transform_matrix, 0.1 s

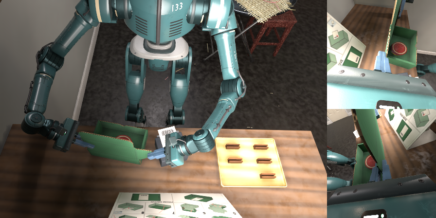R 520 -227 146, 7 81 -59, 100 -10 -1, 7. L 555 5 155, 12 -83 -55, -99 -5 -14, 0. Base. Camera 814 25 939, -51 2 -86, -5 100 5
right matrix: 0.066 0.995 0.074 0.520 0.582 -0.098 0.807 -0.227 0.811 -0.010 -0.585 0.146; gripper: 0.007
left matrix: -0.089 -0.989 0.120 0.555 -0.562 -0.050 -0.825 0.005 0.822 -0.141 -0.552 0.155; gripper: 0.000
base: 0.000 0.000 0.000

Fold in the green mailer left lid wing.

right matrix: 0.070 0.994 0.078 0.520 0.581 -0.104 0.807 -0.226 0.811 -0.011 -0.585 0.147; gripper: 0.000
left matrix: -0.090 -0.989 0.118 0.525 -0.563 -0.048 -0.825 -0.004 0.822 -0.141 -0.552 0.154
